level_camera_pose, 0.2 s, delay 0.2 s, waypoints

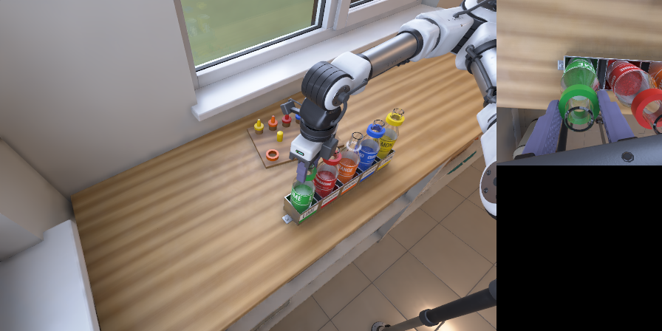R 120 467 380, -1 100 0, 64 1 77, 42. Base. Camera 661, -3 76 65, 100 4 0
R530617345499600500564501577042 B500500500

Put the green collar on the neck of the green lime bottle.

R530617345499600500564501577053
